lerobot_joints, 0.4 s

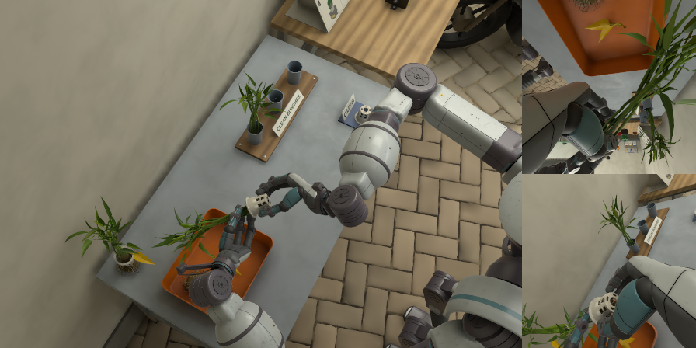R joints 118 13 -85 113 -144 94 1, 719 220 299, 58 69 -44, 56 -73 -39, 54, tips 22 21 153, 30 95 154, 6 96 154. L joints 63 47 -10 95 112 -85 151, 757 274 265, 40 -90 17, 31 31 90, 19, tips 22 -37 153, 34 -76 155, 8 -77 154. Torso joints 401. Base. Camera 426 688 1598, 24 -37 -90, -82 -57 2
{"right_j1.pos": 118.0, "right_j2.pos": 13.4, "right_j3.pos": -85.2, "right_j4.pos": 113.3, "right_j5.pos": -144.1, "right_j6.pos": 94.4, "right_j7.pos": 0.5, "right_grip.pos": 45, "right_thumb_x.pos": 21.5, "right_thumb_y.pos": 21.1, "right_thumb_z.pos": 153.4, "right_index_x.pos": 30.0, "right_index_y.pos": 95.3, "right_index_z.pos": 154.3, "right_middle_x.pos": 5.6, "right_middle_y.pos": 95.7, "right_middle_z.pos": 154.1, "left_j1.pos": 63.4, "left_j2.pos": 46.9, "left_j3.pos": -9.9, "left_j4.pos": 95.1, "left_j5.pos": 111.7, "left_j6.pos": -85.4, "left_j7.pos": 151.1, "left_grip.pos": 16, "left_thumb_x.pos": 21.8, "left_thumb_y.pos": -37.0, "left_thumb_z.pos": 152.9, "left_index_x.pos": 34.4, "left_index_y.pos": -76.3, "left_index_z.pos": 154.9, "left_middle_x.pos": 8.4, "left_middle_y.pos": -77.0, "left_middle_z.pos": 154.2, "t1.pos": 401.2, "forward.pos": 0.0, "left.pos": 0.0, "turn_left.pos": 0.0}

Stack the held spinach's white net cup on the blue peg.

{"right_j1.pos": 117.9, "right_j2.pos": 13.0, "right_j3.pos": -85.5, "right_j4.pos": 112.6, "right_j5.pos": -144.5, "right_j6.pos": 94.0, "right_j7.pos": 0.5, "right_grip.pos": 35, "right_thumb_x.pos": 21.6, "right_thumb_y.pos": 27.8, "right_thumb_z.pos": 153.4, "right_index_x.pos": 30.0, "right_index_y.pos": 88.3, "right_index_z.pos": 154.3, "right_middle_x.pos": 5.7, "right_middle_y.pos": 89.2, "right_middle_z.pos": 154.0, "left_j1.pos": 63.4, "left_j2.pos": 46.9, "left_j3.pos": -9.9, "left_j4.pos": 95.1, "left_j5.pos": 111.7, "left_j6.pos": -85.4, "left_j7.pos": 151.1, "left_grip.pos": 4, "left_thumb_x.pos": 27.0, "left_thumb_y.pos": -68.2, "left_thumb_z.pos": 141.8, "left_index_x.pos": 30.3, "left_index_y.pos": -57.7, "left_index_z.pos": 148.0, "left_middle_x.pos": 7.7, "left_middle_y.pos": -64.2, "left_middle_z.pos": 148.8, "t1.pos": 401.3, "forward.pos": 0.0, "left.pos": -0.1, "turn_left.pos": 0.0}
